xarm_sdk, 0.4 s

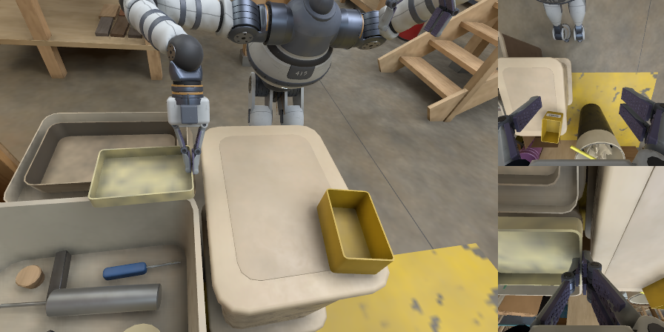R 483 -392 806, 49 0 -87, -1 100 -1, 2. L 344 100 1066, 0 0 -100, 0 100 0, 120. Camera 890 -392 1251, -65 21 -73, 18 98 12
right.set_servo_cartesian([483.3, -392.5, 806.1, -179.5, 29.1, -179.0])
right.set_gripper_position(16)
left.set_servo_cartesian([343.9, 100.4, 1065.7, -179.9, -0.1, -180.0])
left.set_gripper_position(850)

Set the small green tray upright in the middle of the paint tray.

right.set_servo_cartesian([382.3, -459.5, 782.6, -179.0, 28.3, -179.4])
right.set_gripper_position(0)
left.set_servo_cartesian([343.8, 100.8, 1066.1, -180.0, 0.0, -180.0])
